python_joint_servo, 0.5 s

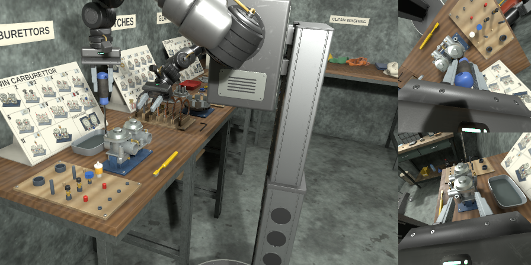R joints 62 59 -98 120 -12 8 -126, 418 -129 1008, 13 90 -42, 99 -15 0, 48. L joints 122 8 -121 109 -58 23 -57, 472 93 1135, -2 4 -100, 90 43 0, 33. Torso joints 852. Base. Camera -19 987 1428, 18 -90 -40, -97 -23 6
right.servo_j([1.075, 1.023, -1.710, 2.087, -0.208, 0.138, -2.203])
right.gripper.move(0.048)
left.servo_j([2.128, 0.147, -2.107, 1.904, -1.014, 0.407, -0.986])
left.gripper.move(0.033)
torso.move(0.852)
base.move(0.000, 0.000, 0.000)

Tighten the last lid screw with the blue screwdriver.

right.servo_j([1.076, 1.024, -1.709, 2.089, -0.209, 0.137, -2.202])
left.servo_j([2.047, 0.201, -1.978, 1.891, -1.129, 0.390, 0.137])
left.gripper.move(0.000)
torso.move(0.851)
